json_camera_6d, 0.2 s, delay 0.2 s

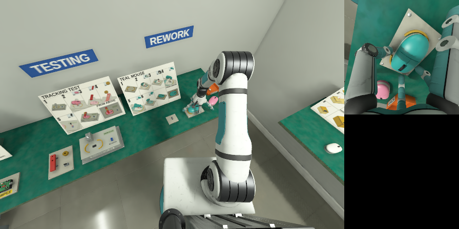R 197 -60 1033, 0 53 85, -5 -85 52, 73, tips 0 -45 147, 113 -37 129, 26 36 147, -26 36 147, -113 -37 129. Base. Camera 870, 0 -54 -84
{"arm": {"position": [0.197, -0.060, 1.033], "rotation": [-0.999, 0.045, -0.027, -0.052, -0.850, 0.525], "gripper": 0.073, "thumb": [0.000, -0.045, 0.147], "index": [0.113, -0.037, 0.129], "middle": [0.026, 0.036, 0.147], "ring": [-0.026, 0.036, 0.147], "little": [-0.113, -0.037, 0.129]}, "base": [0.000, 0.000, 0.000]}

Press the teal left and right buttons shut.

{"arm": {"position": [0.190, -0.072, 1.009], "rotation": [-0.994, 0.090, -0.056, -0.106, -0.834, 0.542], "gripper": 0.073, "thumb": [0.000, -0.045, 0.147], "index": [0.112, -0.037, 0.129], "middle": [0.026, 0.037, 0.147], "ring": [-0.026, 0.036, 0.147], "little": [-0.113, -0.036, 0.129]}, "base": [0.000, 0.000, 0.000]}
